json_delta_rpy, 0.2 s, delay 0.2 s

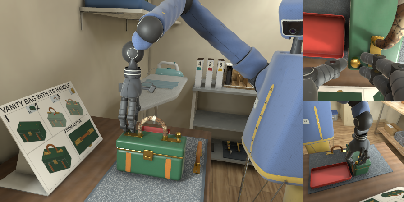R 661 195 158, 0 1 -100, 11 99 1, 24, tips 0 -24 176, 15 23 178, -15 23 178. Camera 497 1051 496, 10 -96 -27, -99 -12 5

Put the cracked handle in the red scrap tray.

{"arm": {"position": {"x": -2.8, "y": 1.6, "z": 42.8}, "grip": 0.21}}
